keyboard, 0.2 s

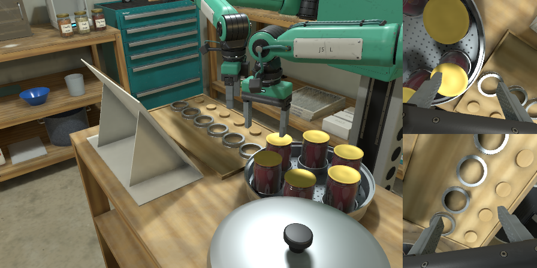R 76 407 939, 0 100 0, 29 0 96, 84. L 140 406 747, 1 100 -1, -81 1 58, 84. Base. Camera 1326, -2 49 87, 100 5 0

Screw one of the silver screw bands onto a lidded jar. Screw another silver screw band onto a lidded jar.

R> a40 f6 w41 e1 L> a9 f5 w36 q16
